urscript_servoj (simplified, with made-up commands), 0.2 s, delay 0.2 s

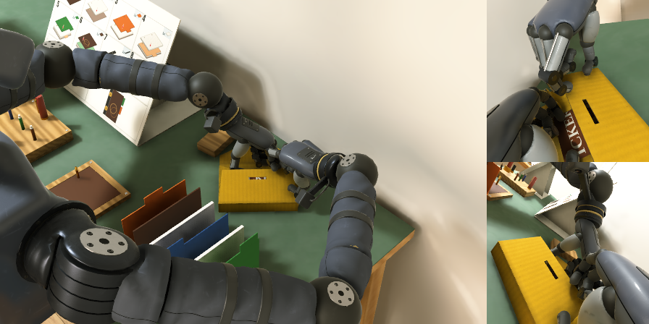R joints 62 44 -70 79 127 -56 -73, 571 -122 45, 4 40 -92, 10 91 40, 24, tips 16 19 106, 17 72 108, 6 43 74, -10 40 66, -21 39 60. L joints 73 20 -86 80 79 -46 16, 571 -58 9, -18 -17 -97, -68 73 0, 26, tips 16 -18 106, 16 -75 108, 6 -43 74, -10 -40 66, -22 -39 60. Torso joints 596. Camera -185 -735 1033, 52 50 -69, 68 -73 -1
right: servoj([1.0874, 0.7721, -1.2160, 1.3723, 2.2212, -0.9729, -1.2685])
right: rq_move(192)
right: set_thumb([0.016, 0.019, 0.106])
right: set_index([0.017, 0.072, 0.108])
right: set_middle([0.006, 0.043, 0.074])
right: set_ring([-0.010, 0.040, 0.066])
right: set_little([-0.021, 0.039, 0.060])
left: servoj([1.2694, 0.3453, -1.4980, 1.3897, 1.3733, -0.8071, 0.2737])
left: rq_move(185)
left: set_thumb([0.016, -0.018, 0.106])
left: set_index([0.016, -0.075, 0.108])
left: set_middle([0.006, -0.043, 0.074])
left: set_ring([-0.010, -0.040, 0.066])
left: set_little([-0.022, -0.039, 0.060])
set_torso([0.596])

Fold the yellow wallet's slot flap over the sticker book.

right: servoj([1.1559, 0.8384, -1.3149, 1.4853, 2.0561, -0.9743, -1.1060])
right: rq_move(185)
right: set_thumb([0.016, 0.018, 0.106])
right: set_index([0.016, 0.073, 0.108])
right: set_ring([-0.010, 0.040, 0.065])
left: servoj([1.2636, 0.3441, -1.5000, 1.3857, 1.3728, -0.8028, 0.2702])
left: rq_move(183)
left: set_thumb([0.016, -0.018, 0.107])
left: set_index([0.015, -0.076, 0.108])
left: set_middle([0.006, -0.044, 0.074])
left: set_little([-0.021, -0.039, 0.060])
